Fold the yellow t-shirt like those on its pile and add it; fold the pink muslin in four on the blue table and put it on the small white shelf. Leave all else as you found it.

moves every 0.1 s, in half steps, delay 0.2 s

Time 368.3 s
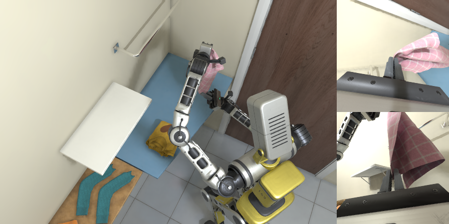C560 R543836478423436505506500600002e643887435 L546761489529542586485591461002e510781387

hold
hold
hold
hold
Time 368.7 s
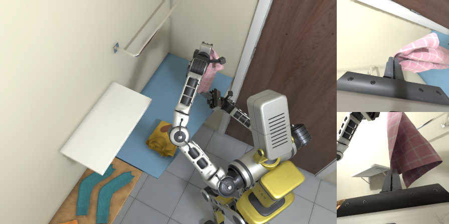C560 R543836478423436505506500600002e643887435 L546761489529542586485591461002e510781387

hold
hold
hold
hold
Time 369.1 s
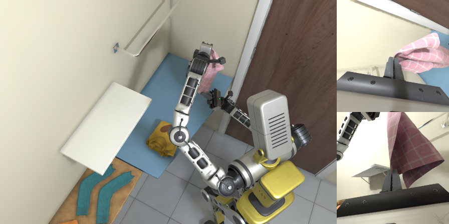C560 R543836478423436505506500600002e643887435 L546761489529542586485591461002e510781387

hold
hold
hold
hold
hold
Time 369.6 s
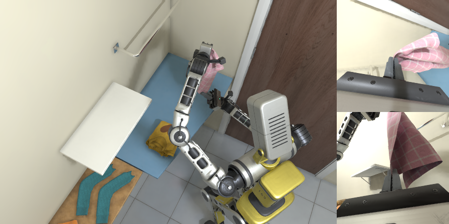C560 R543836478423436505506500600002e643887435 L546761489529542586485591461002e510781387

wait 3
R503496498498502497500 L493500504501500502500
R508490497494502494500 L488500510499498503500
R509488499492500491500 L484502513499496503500
R511488498489500490500 L483504514502496503500
R511484498489500490500 L480504513502496503500e502498499
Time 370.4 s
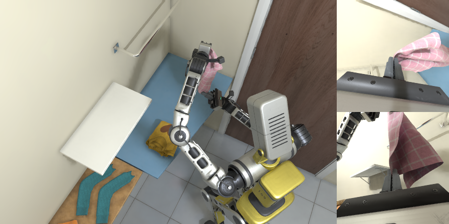C560 R544835478422438507507502600002e645887435 L544761490528542586484591461002e510781388

R511484498488502489500 L478506514501496504500
R512480497486502490500 L481506515502496506500
R512480497483502489500 L479512516502496506500
R511478498482500488500 L477512515502496506500
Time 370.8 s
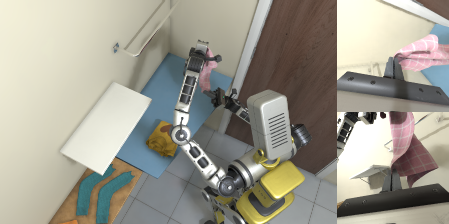C560 R547831477417446513508511599002e652886438 L540763493524543587482590461002e511781388

R512474500481500489500 L478514517502496506500
R512472500479502490500 L478516517503496508500
R512470500479502490500 L475518516503496508500
R512470500476502489500 L475520516501496509500
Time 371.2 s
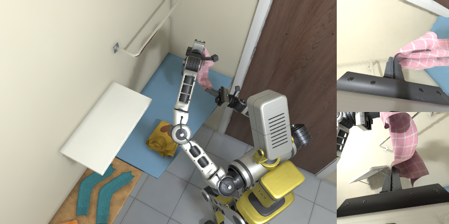C560 R549826477413455520510523597002e660881446 L535765497519542589479590462002e511782390

R510468501475504490500 L475520516502496511500
R508466502472504490500 L479522516502498511500
R507464503470504491500 L477526515502498513500
R507462503468504492500 L475534516502498513500
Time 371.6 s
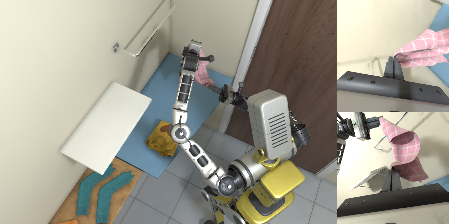C560 R551820477411465529514539591002e665872456 L530770501514542590474589462002e511784391

R507458503468506495500e479466530 L475538516501498516500
R507456503466506496500e470468527 L475544516502498518500
R508454504465508497500e463468527 L478548517500500519500
R507452507465508497500e455464527 L478552514500500519500e489514498
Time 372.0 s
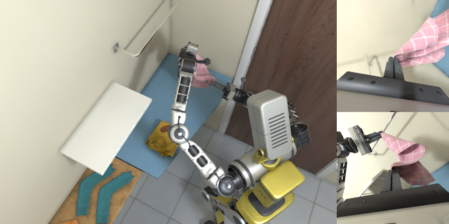C560 R553811477411478539520559579002e663862464 L525777504508543590465586463002e510787392

R506452506463508498500 L480554513499502520500e491514497
R506454506464508500500 L484554508499504520500
R504454507465508501500 L488554508499504520500
R505454508467508500500 L493550504500506519500
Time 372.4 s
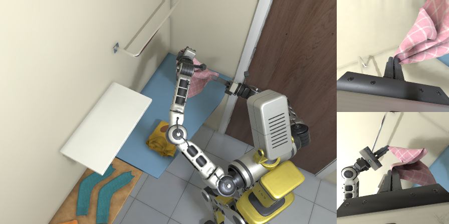C560 R554802478412490547524575562002e654855470 L521787507503543590454581463002e507791392

R505456508468508502500 L498546501499508517500
R504458509471508503500 L502546499498508516500
R502460511471508503500 L506544498498508516500
R500460512472506504500 L507542496498508516500
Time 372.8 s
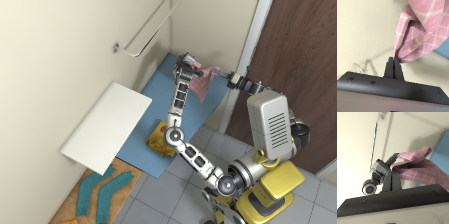C560 R555793480415502553526588540002e644846474 L519798508501544590442573465002e505795391

R499460513473506503500 L510542493498508516500
R499464513475508502500 L513540494500508514500e492504491
R499466513478508503500 L514538493500506514500
R498466511479506504500 L515536490499506513500
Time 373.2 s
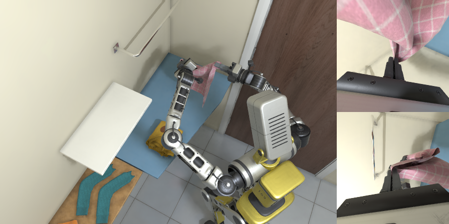C560 R555783483418512556526595517002e635837475 L521808507501545589431565468002e502798390

R498468511479506504500 L517536489498506511500
R497470514481506503500 L518532491498506511500
R497472514483506504500 L518530491498506511500
R497474514485506503500 L518530491498506511500
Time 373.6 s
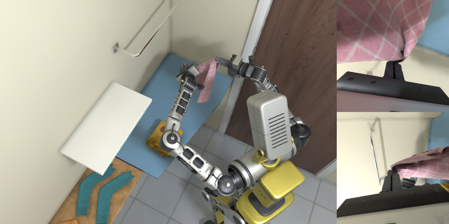C560 R555777485420519557524597502002e629829475 L524815505501546589425559471002e501799388

R498476511485504503500 L518528491499506510500
R497478509488504503500 L518524491500504507500
R498482508489504502500 L516520492500504507515
R498490504494502502500 L510512493499502506507
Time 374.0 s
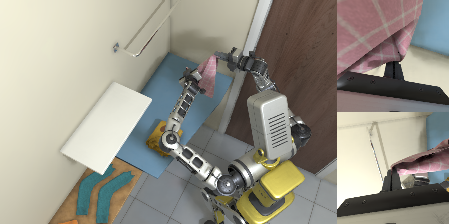C560 R554771488422524557522597488002e626822474 L528822503501547588418552474002e500801388

L502504496499500503509
hold
R501500502 L499498498499502503513
L499496496
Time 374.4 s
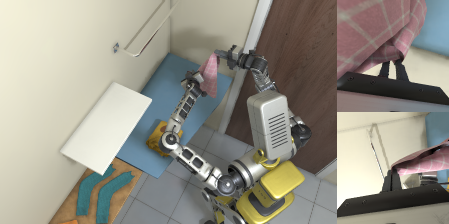C560 R554769489422526558521597485002e624819474 L530824502500547588417549474017e500801388

L499496491501504504516
L497494478501504509500
L495492463500506512508
L492486443498508516500
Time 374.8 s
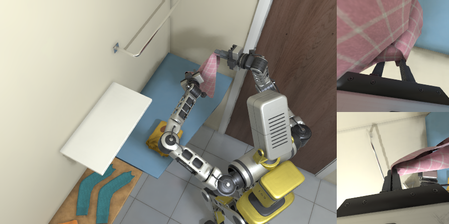C560 R554769489422526558521597485002e624819474 L529823500501547588415546476038e499801387

L488486427496512519504
L487484418498512523500
L487486415498512523500
L491490420498514523500e480486429
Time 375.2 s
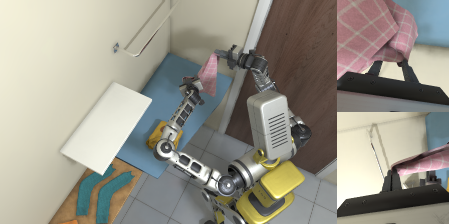C560 R554769489422526558521597485002e624819474 L527820487501548588408535482050e494798377

L493494428498514523500
L495496434497512521500
L497498437497512521500
L499498443498512518500
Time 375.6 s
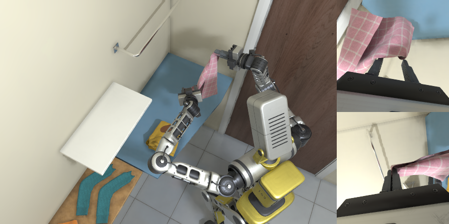C560 R554769489422526558521597485002e624819474 L526818471501548588402519491050e489796362

L499498448498510518500
L501498454498508516500
L501498461499508513500
L500500478
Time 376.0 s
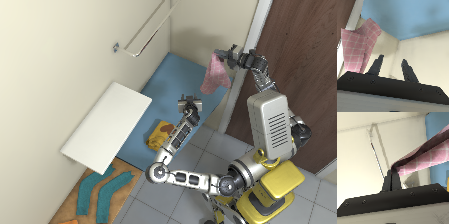C560 R554769489422526558521597485002e624819474 L525818459501550587400505498050e488796351

L500500493499502503500
R500500500
hold
hold
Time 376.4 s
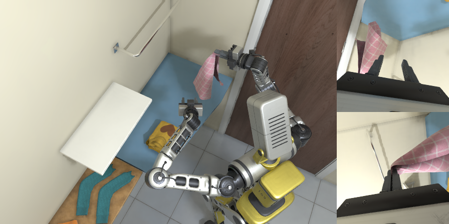C560 R554769489422526558521597485002e624819474 L525818455501550587400500501050e487797346

hold
hold
hold
hold
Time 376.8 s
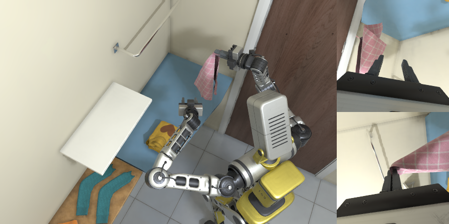C560 R554769489422526558521597485002e624819474 L525818455501550587400500501050e487797346

hold
hold
hold
hold
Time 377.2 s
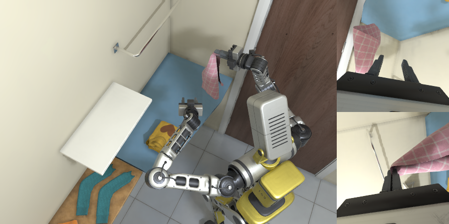C560 R554769489422526558521597485002e624819474 L525818455501550587400500501050e487797346

hold
hold
hold
hold
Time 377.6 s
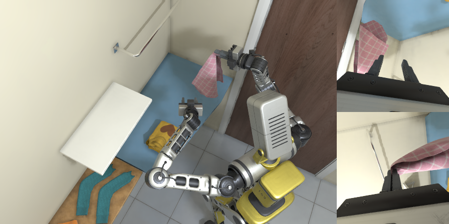C560 R554769489422526558521597485002e624819474 L525818455501550587400500501050e487797346

hold
hold
hold
hold
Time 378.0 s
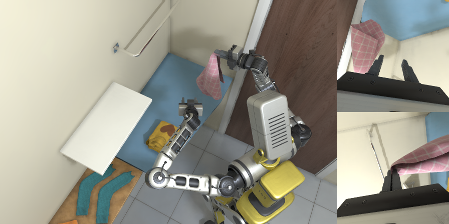C560 R554769489422526558521597485002e624819474 L525818455501550587400500501050e487797346

hold
hold
hold
hold
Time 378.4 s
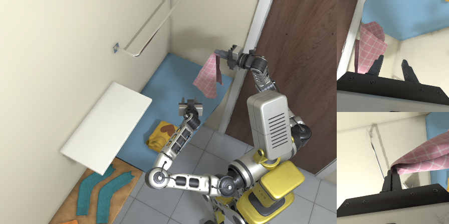C560 R554769489422526558521597485002e624819474 L525818455501550587400500501050e487797346

hold
hold
hold
hold
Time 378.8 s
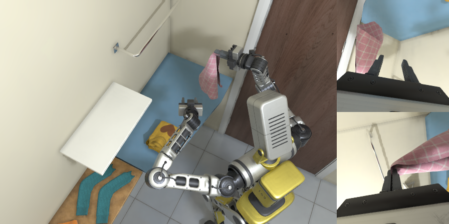C560 R554769489422526558521597485002e624819474 L525818455501550587400500501050e487797346

hold
hold
hold
hold
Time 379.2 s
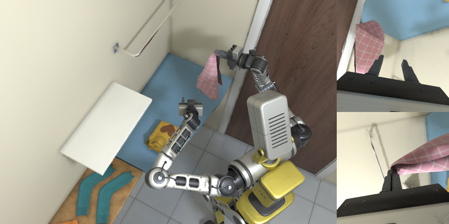C560 R554769489422526558521597485002e624819474 L525818455501550587400500501050e487797346

hold
hold
hold
hold
